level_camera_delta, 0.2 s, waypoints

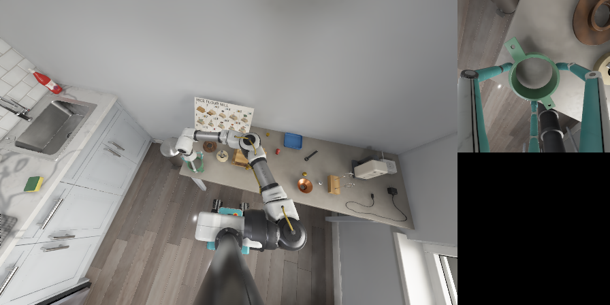R -242 1027 370, 0 100 0, 97 0 -23, 104, tips 0 -58 199, 50 31 200, -50 30 200. Base. Camera 1074, 0 91 41, 100 0 0

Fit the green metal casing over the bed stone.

R500463500500500500485t500523499i472480497m528482496
